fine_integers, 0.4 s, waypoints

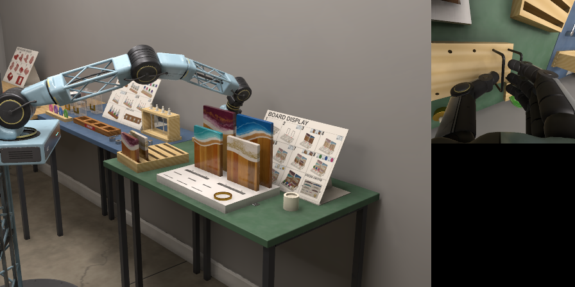R 861 336 106, -26 39 -88, -50 73 47, 16, tips 0 -21 176, 30 18 178, 0 18 178, -30 18 178. Base. Camera 595 -2060 812, 10 95 -29, 99 -10 0
86057,33571,10586,8666,-27892,-6970,1556,0,-2059,17580,3034,1787,17759,0,1827,17813,-3034,1785,17754,0,0,0

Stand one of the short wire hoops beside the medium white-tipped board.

86077,33568,10637,8666,-27891,-6968,455,0,-1559,17580,3034,1244,17854,0,1309,17813,-3034,1240,17809,-1,0,-2
